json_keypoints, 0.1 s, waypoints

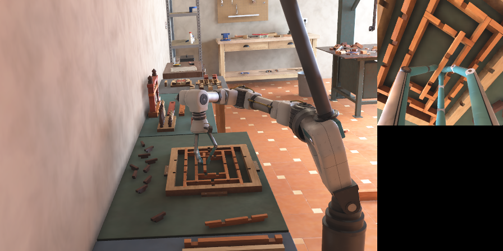R 543 -237 34, -4 4 -100, 100 1 -4, 6, tips 0 -13 198, 4 6 197, -4 6 196. Base. Camera 548 1380 710, 3 -96 -29, -100 -1 -6
{"arm": {"points": [548.0, -241.8, 153.7, 530.3, -237.0, 34.5, 556.0, -236.7, 33.4], "thumb": [0.0, -12.9, 198.3], "index": [3.7, 6.4, 196.5], "middle": [-4.3, 6.3, 196.4]}, "base": [0.0, 0.0, 0.000]}

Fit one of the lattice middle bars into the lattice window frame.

{"arm": {"points": [547.9, -243.8, 149.7, 524.0, -238.9, 30.7, 562.3, -238.8, 29.2], "thumb": [0.0, 10.4, 188.9], "index": [-17.0, -9.3, 185.5], "middle": [15.7, -9.3, 185.4]}, "base": [0.0, 0.4, 0.000]}
